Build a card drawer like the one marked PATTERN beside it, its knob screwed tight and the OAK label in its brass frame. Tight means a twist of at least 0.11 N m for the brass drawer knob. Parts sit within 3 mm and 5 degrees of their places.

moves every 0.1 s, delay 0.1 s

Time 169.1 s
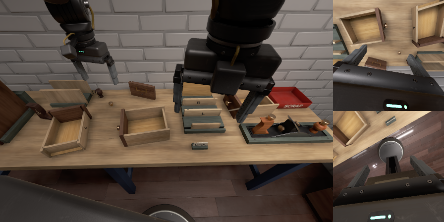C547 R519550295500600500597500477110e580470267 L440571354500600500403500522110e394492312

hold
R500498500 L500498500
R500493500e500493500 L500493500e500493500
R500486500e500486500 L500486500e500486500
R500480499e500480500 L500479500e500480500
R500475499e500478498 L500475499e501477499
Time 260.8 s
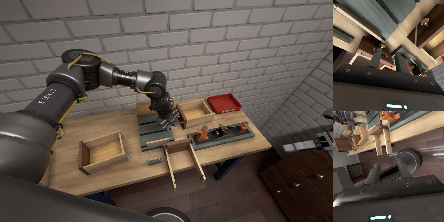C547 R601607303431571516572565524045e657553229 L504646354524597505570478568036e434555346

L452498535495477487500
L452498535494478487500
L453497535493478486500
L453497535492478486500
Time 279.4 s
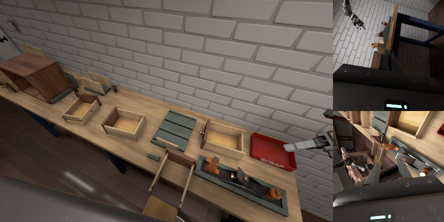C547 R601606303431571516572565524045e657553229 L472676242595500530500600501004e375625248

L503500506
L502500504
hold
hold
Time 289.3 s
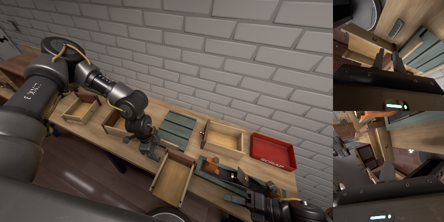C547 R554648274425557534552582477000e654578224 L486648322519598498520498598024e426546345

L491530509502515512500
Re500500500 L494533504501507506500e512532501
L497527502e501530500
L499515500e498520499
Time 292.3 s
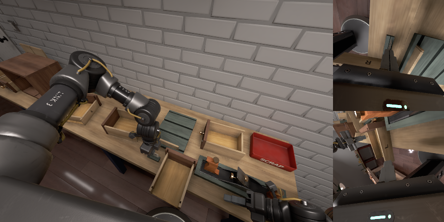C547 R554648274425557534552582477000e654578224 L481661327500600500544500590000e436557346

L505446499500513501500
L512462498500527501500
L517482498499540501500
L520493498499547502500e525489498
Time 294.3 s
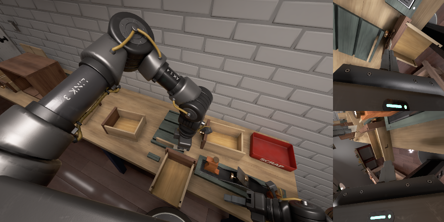C547 R554648274425557534552582477000e654577224 L517643323491600501474499403000e477532335

L504519500e504523502
L500513500500503500500e498519504
L500505500e494512505
hold
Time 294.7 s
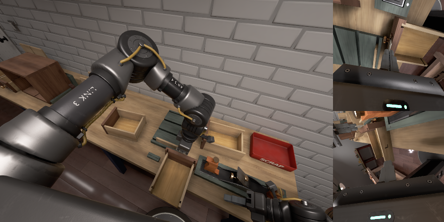C547 R554648274425557534552582477000e654577224 L519648323491600501457497410000e479541335

hold
hold
L498502498
L497504497
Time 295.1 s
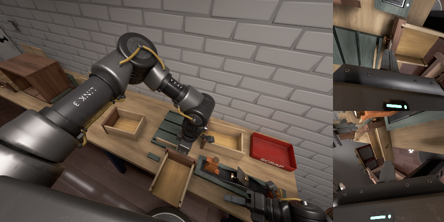C547 R554648274425557534552582477000e654577224 L519648323491600501457497410000e478542336

L497505497
L499504499
L499504499
L500504499
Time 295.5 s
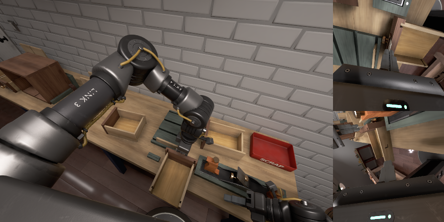C547 R554648274425557534552582477000e654577224 L518650322491600501457497410000e478543336

L501503499
L502501499
L501500499499499499500
L500501500
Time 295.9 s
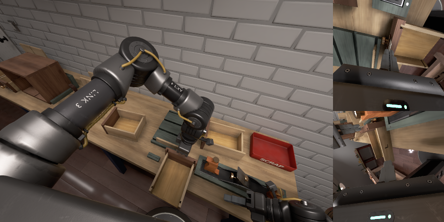C547 R554648274425557534552582477000e654577224 L519651322491600501457497410000e479544335

L499502500498500497500
L499503501498500495500
L499504501497500495500
L498506500498500496500
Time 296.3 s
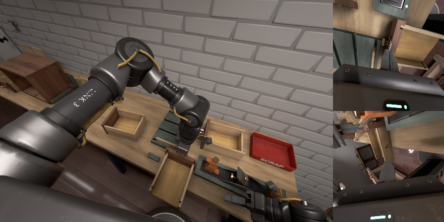C547 R553648274425557534552582477000e654577224 L518652322496600499457497410000e475545337

hold
hold
L500500500
hold
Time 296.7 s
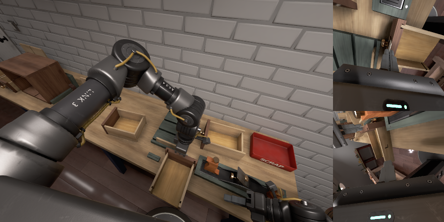C547 R554648274425557534552582477000e654577224 L518654322498600497457497410000e473547338

hold
L499500500500500500512
hold
hold
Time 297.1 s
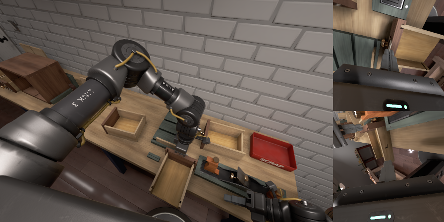C547 R554648274425557534552582477000e654577224 L518654322498600497457497410000e473547338

hold
hold
hold
hold
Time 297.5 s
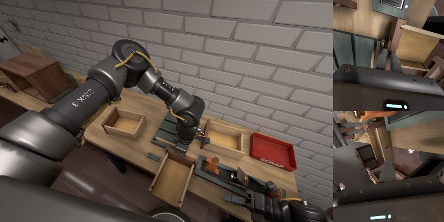C547 R554648274425557534552582477000e654577224 L518654322498600497457497410012e473547339

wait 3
L493494508500500500524
L486489517
L477486527501500499500
L472487532
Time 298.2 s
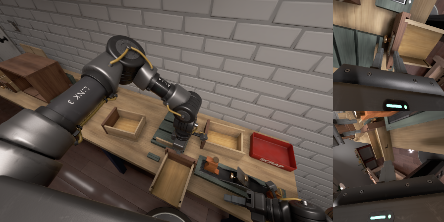C547 R553648274425557534552582477000e654577224 L515651326498600497457497410034e469545340

L469493534502500499500
L471502533
L477515526501500499500
L485523517
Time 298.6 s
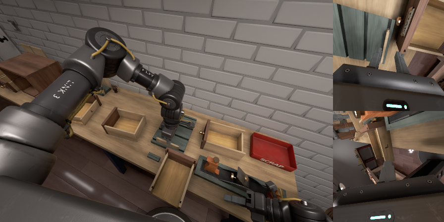C547 R554648274425557534552582477000e654577224 L503649340500600499457499410036e457541343

L493524508
L498519502
L500511499
hold
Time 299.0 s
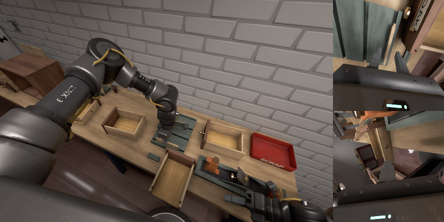C547 R554648274425557534552582477000e654577224 L500658342500600499457499410036e453548344

L500500500501500500500
hold
hold
L501508501
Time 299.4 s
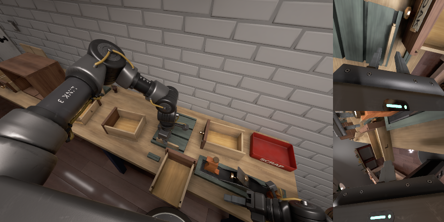C547 R554648274425557534552582477000e654577224 L500659343500600500457500410036e454549344

L501517502500501500500e500519500
L500521501e498524500
L499520500e497527500
L500519500e497525499
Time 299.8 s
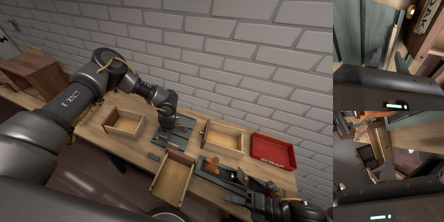C547 R554648274425557534552582477000e654577224 L501664343500600500456500410036e453555344

L500520499e498523498
L500512500
hold
hold
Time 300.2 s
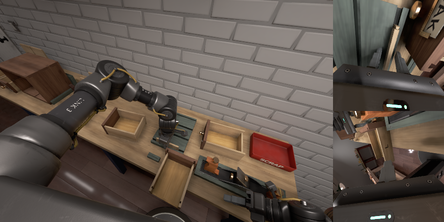C547 R554648274425557534552582477000e654578224 L501672343500600500456500410036e453564344

hold
hold
hold
L500500500500500500464
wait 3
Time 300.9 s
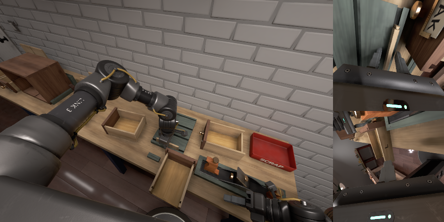C547 R554648274425557534552582477000e654578224 L501672343500600500456500410034e453564344

hold
hold
hold
hold
L499492500
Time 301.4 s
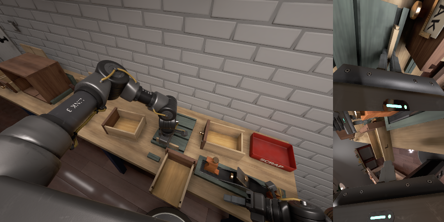C547 R554648274425557534552582477000e654578224 L501672343500600500456500410008e453564344

L499482500
L500464501
L500451499500499500500
L500445494500492500500
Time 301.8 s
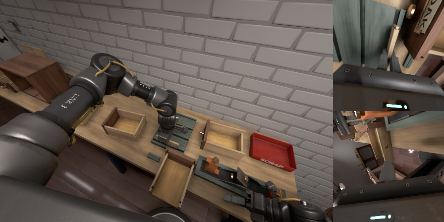C547 R554648274425557534552582477000e654578224 L501662343500600500456501410008e451559344

L500450487499482501500
L499465478499468501500
L499481470499457500500e499494499
L498492465500451500500e501502500
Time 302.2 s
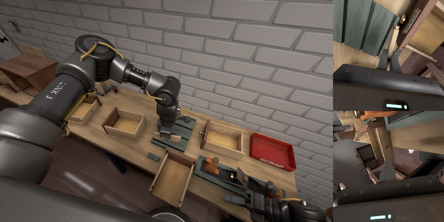C547 R554648274425557534552582477000e654578224 L501645339500600500479500402008e448546345

L498495465500449500500e504504500
L499496465500449500500
L499499465499449500500e510504499
L499500465499449500500e518496496
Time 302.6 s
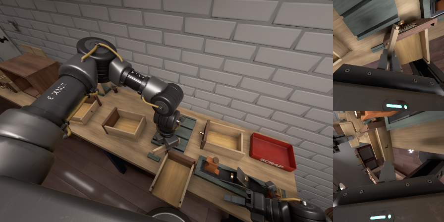C547 R554648274425557534552582477000e654578224 L500642323500600501553500415008e449547345

L499500465499449500500e521495495
L499499465500449501500
L499499464500448500500
L499500465500449500500e525502494
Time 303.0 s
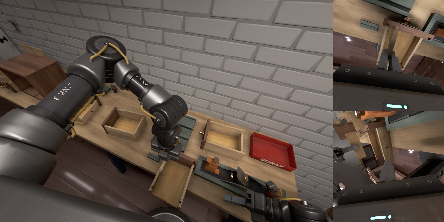C547 R554648274425557534552582477000e654577224 L499642309500600500596500470008e456546344

L499501465499449500500e530492491
L499502465499449500500e534493488
L498502465500449500500
L498504465500449500500
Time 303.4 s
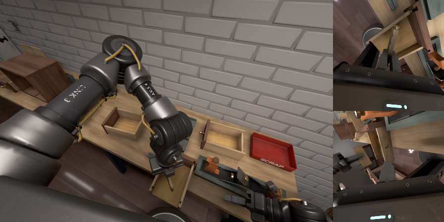C547 R554648274425557534552582477000e654577224 L499642294500600500592500539008e468545340

L498507466499450500500
L499516472499458500500
L500525480499470500500
L500528489500483500500
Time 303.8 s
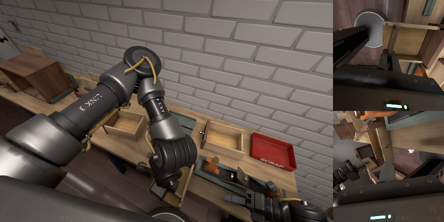C547 R554648274425557534552582477000e654577224 L498646283500600500556500583008e481550335

L499524496
L499514500500499500500e497519499
L499505500
hold
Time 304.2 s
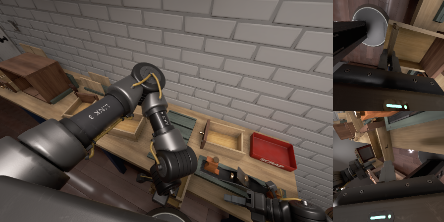C547 R554648274425557534552582477000e654577224 L498655280500600500543500590008e483560333

hold
hold
L500501500
L499501501
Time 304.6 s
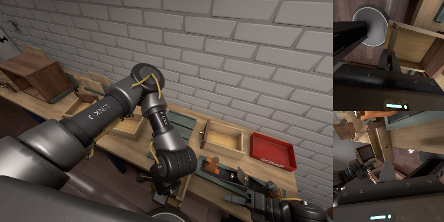C547 R554648274425557534552582477000e654577224 L498655280500600500543500590008e482561333

L499502501
L499502501
L500503500
L500503500
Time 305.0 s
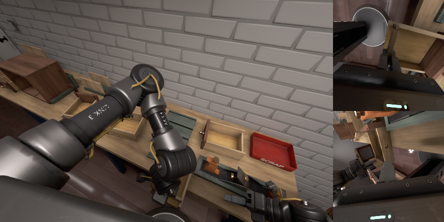C547 R554648274425557534552582477000e654577224 L498656281500600500543500590008e482562334

L500504500
L500505500
L500506500
L500506500
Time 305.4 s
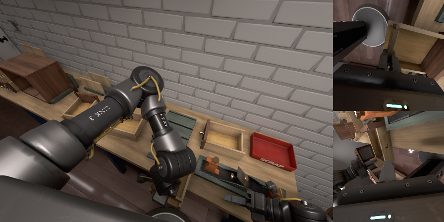C547 R554648274425557534552582477000e654577224 L498658281500600500543500590008e482563333

L500504500
hold
hold
L500504500
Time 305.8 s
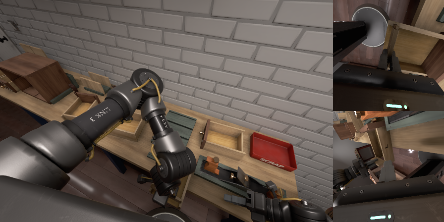C547 R554648274425557534552582477000e654577224 L498659281500600500543500590008e481565333

L499509500
L499513500
L499512500
L500507500
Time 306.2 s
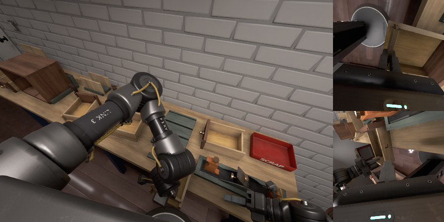C547 R554648274425557534552582477000e654577224 L498663281500600500543500590008e481568333

L500502500
hold
hold
L500507500
L500514500
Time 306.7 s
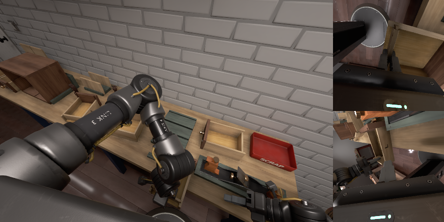C547 R554648274425557534552582477000e654577224 L498664281500600500543500590008e480570333

L500515500
L500511500
L500506500
hold
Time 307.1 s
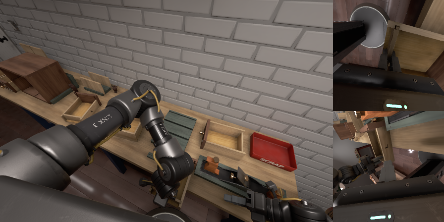C547 R554648274425557534552582477000e654577224 L498670281500600500543500590008e479575333

hold
hold
L500500499500500500532
hold
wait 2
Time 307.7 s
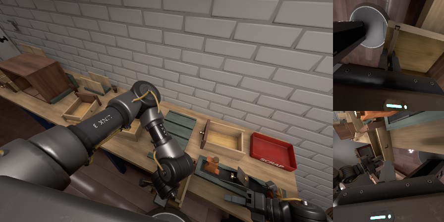C547 R554648274425557534552582477000e654577224 L498670280500600500543500590008e479575332

hold
hold
L500494500
L500485500
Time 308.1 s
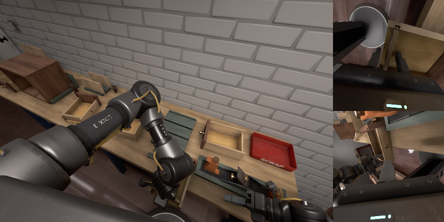C547 R554648274425557534552582477000e654577224 L498670280500600500543500590040e479575333

L500474500
L500464500
L500457501
L499453500e509451499
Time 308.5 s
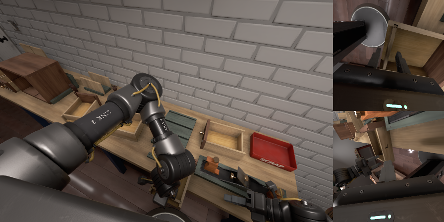C547 R554648274425557534552582477000e654577224 L498660280501600500543500590040e481567333

L499451500500500501500
L500450500
L500455500
L499463500
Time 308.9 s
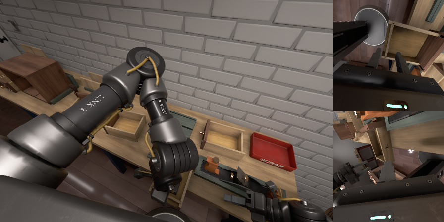C547 R554648274425557534552582477000e654577224 L498641280500600500543500590040e483547333

L499475500e496469497
L500488500500500500500
hold
hold
